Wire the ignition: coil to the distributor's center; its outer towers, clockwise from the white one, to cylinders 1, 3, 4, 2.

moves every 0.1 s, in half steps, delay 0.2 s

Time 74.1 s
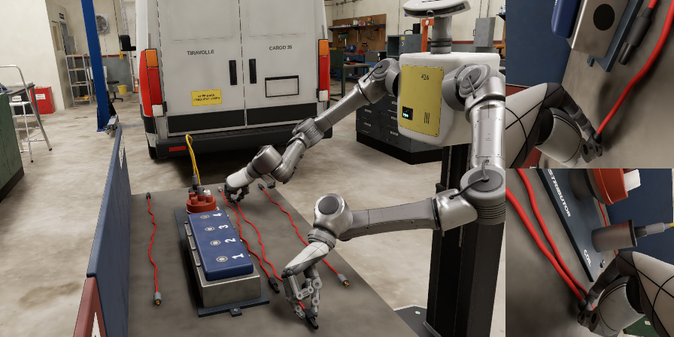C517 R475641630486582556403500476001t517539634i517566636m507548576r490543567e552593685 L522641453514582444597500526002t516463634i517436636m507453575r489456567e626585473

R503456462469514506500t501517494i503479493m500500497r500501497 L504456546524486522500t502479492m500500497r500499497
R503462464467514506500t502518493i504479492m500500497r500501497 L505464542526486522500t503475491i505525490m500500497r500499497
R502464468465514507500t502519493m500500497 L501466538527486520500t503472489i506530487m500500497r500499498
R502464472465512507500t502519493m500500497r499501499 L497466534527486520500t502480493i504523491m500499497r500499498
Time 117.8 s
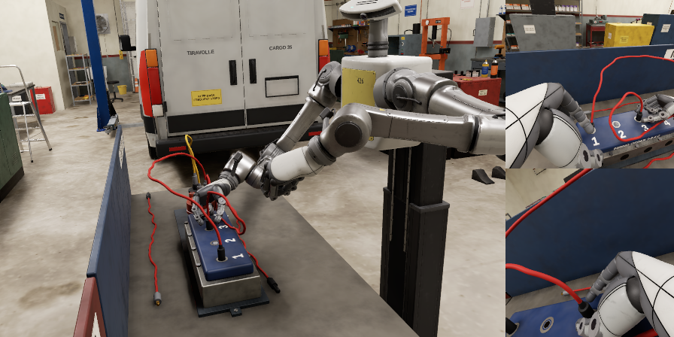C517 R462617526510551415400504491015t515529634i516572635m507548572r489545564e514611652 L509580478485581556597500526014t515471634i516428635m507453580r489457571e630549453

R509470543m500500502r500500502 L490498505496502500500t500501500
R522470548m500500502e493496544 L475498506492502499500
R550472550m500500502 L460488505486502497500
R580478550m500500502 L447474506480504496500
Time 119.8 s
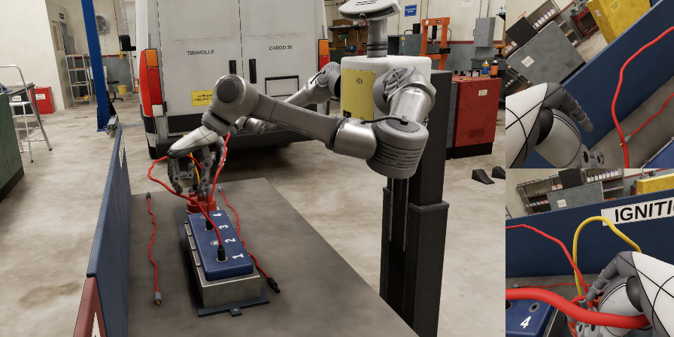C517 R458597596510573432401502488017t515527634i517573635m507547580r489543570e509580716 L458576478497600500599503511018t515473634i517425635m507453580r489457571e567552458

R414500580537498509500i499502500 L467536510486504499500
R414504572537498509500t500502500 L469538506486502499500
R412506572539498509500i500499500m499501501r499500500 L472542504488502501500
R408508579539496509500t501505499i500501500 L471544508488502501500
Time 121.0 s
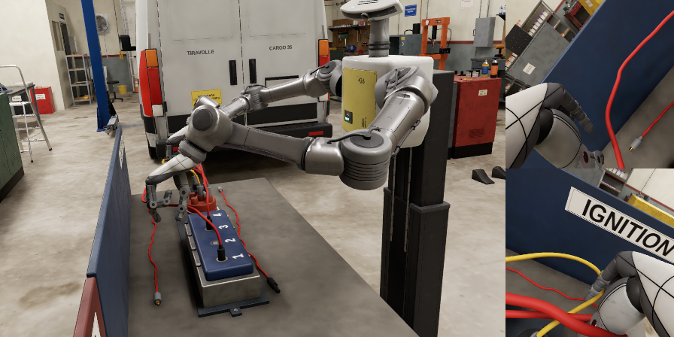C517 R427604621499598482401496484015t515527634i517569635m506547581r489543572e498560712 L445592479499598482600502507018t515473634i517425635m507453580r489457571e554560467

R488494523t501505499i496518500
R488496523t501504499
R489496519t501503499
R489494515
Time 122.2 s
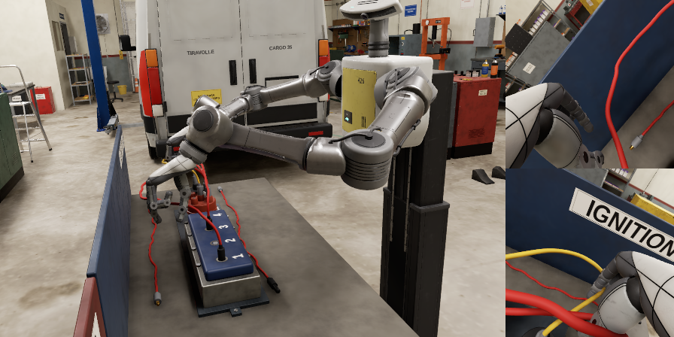C517 R428604619500598482402497483017t515529634i516576635m506547581r489543572e497560712 L446593478499598482600502507018t515473634i517425635m507453580r489457571e555560467

Ri497510500
R493496514496500498500i497508500
R493494512494500498500t500501500i498508500
R493490510486500497500i498508500e503492508
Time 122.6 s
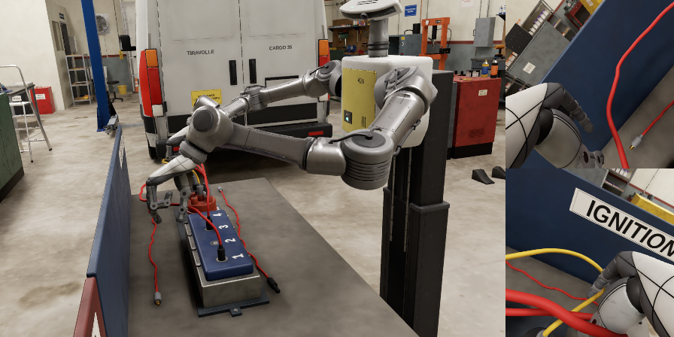C517 R428604619501598481402498483018t515528634i516577636m506547581r489543572e497560712 L446593477499598482600502507018t515473634i517425635m507453580r489457571e555560467

R496484506478500494500i498507500
R498478504471500492500i498507500
R500474500465500491500i498506500
R502472498461500491500i499506500
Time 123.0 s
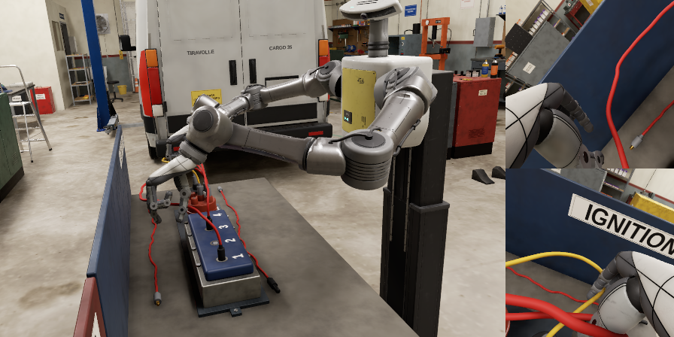C517 R428602618503596473401498483018t515527634i516576636m506547581r489543572e498559713 L446593477499598482600502507018t515473634i517425635m507453580r489457571e555560467

R502470498459500491500i499505500
R502470496459498491500
R504470496459498491500t501503500i499505500
R504470496461500491500i499504500
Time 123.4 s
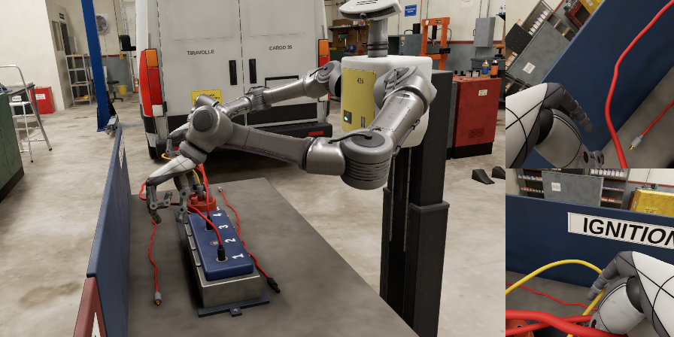C517 R430597614507586450401499484019t515526634i516576636m506547581r489543572e502562718 L445593478499598482600502507018t515473634i517425635m507453580r489457571e555560466

R504470496460500493500t501504500
R504472496462498493500i499503500
R504472502468498494500t501505499
R501466514474498494500i500502500
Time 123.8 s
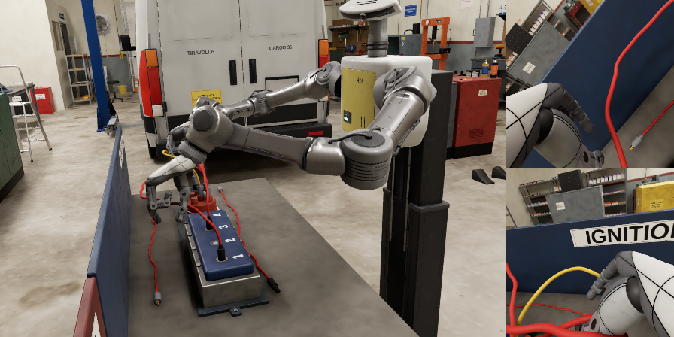C517 R431591611511570430401500485020t514526635i516577636m506547581r489543572e506566720 L445593477499598482600502507018t515473634i517425635m507453580r489457571e556560466

R498460524482498497500i500501500
R495458534
R493460540494496498500t502507498i500501500
R491468537t502509498i500499500
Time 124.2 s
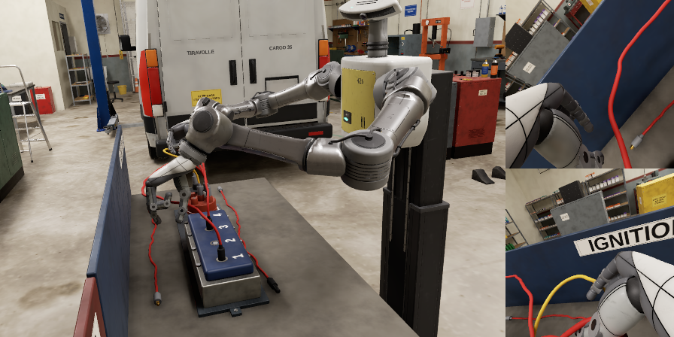C517 R432587610512560421401500486021t514525635i516576635m506547581r489543572e509568723 L445593477499598482600502507018t515473634i517425635m507453580r489457571e556560466

Rt502511498
Rt502512498
Rt502513497
Rt503514497i500499500
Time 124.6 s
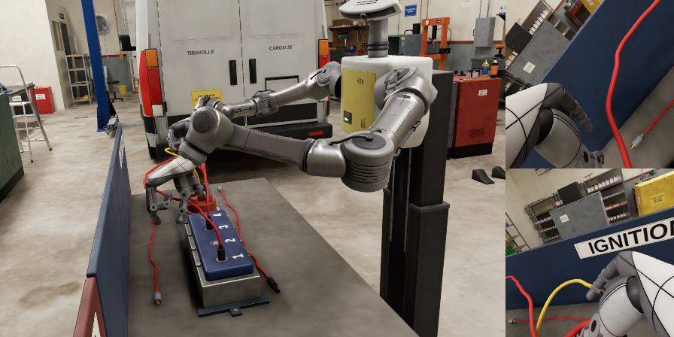C517 R432585610512558419401501487023t514522635i516576636m506547581r489543572e510567724 L445593477499598482600502508018t515473634i517425635m507453580r489457571e556559466

Ri500498500
Rt503514497
hold
Ri499498500
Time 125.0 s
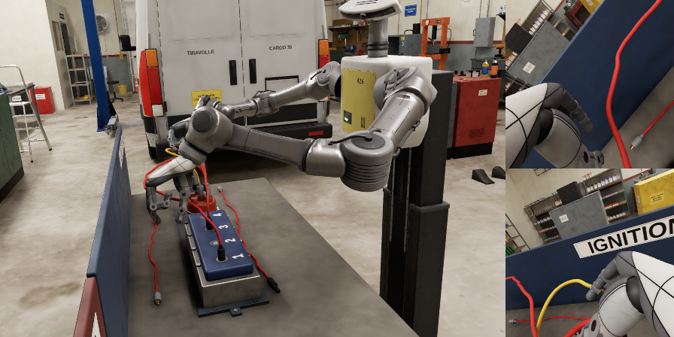C517 R433585610512557419401502487020t514525634i516575636m506547581r489543572e511567724 L445593477499598482600502507018t515473634i517425635m507453580r489457571e556559466

Rt502514497
hold
R488476529500492502500
R493478517494488500500i500499499
R500480506488486499500
R504484494484486497500e483482491
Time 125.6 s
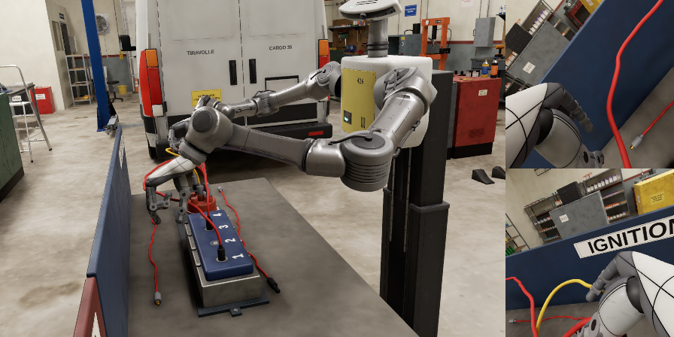C517 R433585610512557419401502487018t515526634i516574636m506547580r489543572e510568724 L445593477499598482600502507018t515473634i517425635m507453580r489457571e555559466

R509490485481484492500t501507498i499504500e481484489
R514490477479482490500t500501499i499509500
R516488475477482490500t500496499i500512500
R515484481473482488500t499493500i500510500
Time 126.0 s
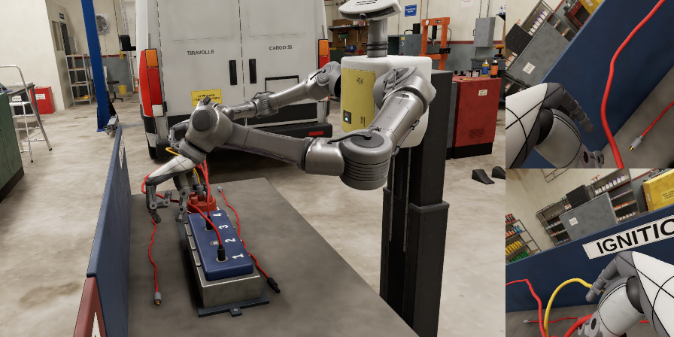C517 R434584607517549415402500480013t515531633i516573635m506547581r489543572e509569723 L445593478499598482600502507018t515473634i517425635m507453580r489457571e555560467

R515480485471482488500t499493500i500507500
R515476487471482490500t499494500
R515474489471482492500t499495500i500500501
R512474495475484492500t499496501i500497501
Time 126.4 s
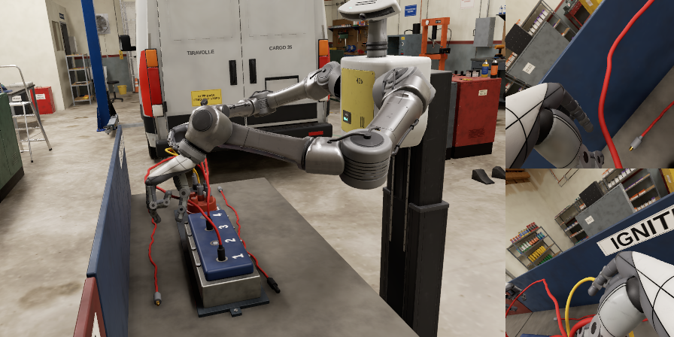C517 R437581602530532410405502469026t514524633i516586635m506547581r489543572e507567721 L445593478499598482600502507018t515473634i517425635m507453580r489457571e555560467

R510472499481488492500t499497501i500496500m501500500
R508464503486492495500t499497501
R504456506i500498500r501500499
R501450508
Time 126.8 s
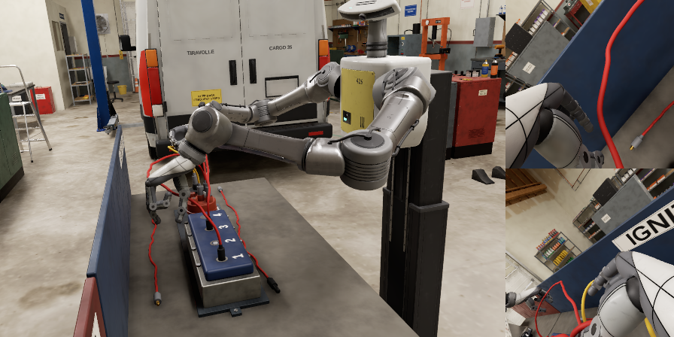C517 R440577599539516409408500460030t514520634i516585636m506547581r489543572e508577717 L445593477499598482600502507018t515473634i517425635m507453580r489457571e556560466

R501450512496496496500
R499458518r500501500
Rt500499499
Rt500500499r499500501
